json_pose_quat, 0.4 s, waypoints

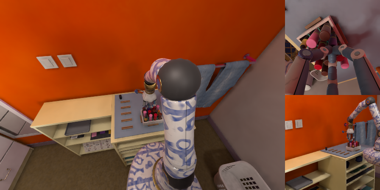R 455 15 955, 0 0 -100, 49 -87 0, 0, tips 0 -7 145, 6 3 144, -6 3 145. Base. Camera 19 137 1551, 67 -12 -73, -18 -98 0
{"arm": {"position": [0.455, 0.015, 0.955], "rotation": [0.001, 0.967, 0.255, -0.002], "gripper": 0.000, "thumb": [0.000, -0.007, 0.145], "index": [0.006, 0.003, 0.144], "middle": [-0.006, 0.003, 0.145]}, "base": [0.000, 0.000, 0.000]}

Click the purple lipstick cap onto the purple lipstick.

{"arm": {"position": [0.454, 0.015, 0.949], "rotation": [0.001, 0.967, 0.254, -0.001], "gripper": 0.006, "thumb": [0.000, -0.011, 0.147], "index": [0.009, 0.005, 0.146], "middle": [-0.009, 0.005, 0.147]}}
